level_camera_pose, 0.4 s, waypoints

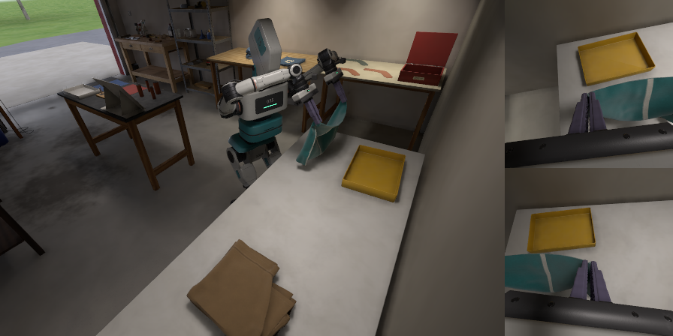R 290 558 1082, 45 84 -32, -70 11 -70, 7. L 485 559 1324, 44 84 -32, -60 1 -80, 4. Base. Camera 872, -3 61 79, 100 5 0
R572639520545584468430511430007 L621640581544584468440501420004 B500500500

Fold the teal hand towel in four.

R577638516550579464437505423000 L627638585550580466442501418000
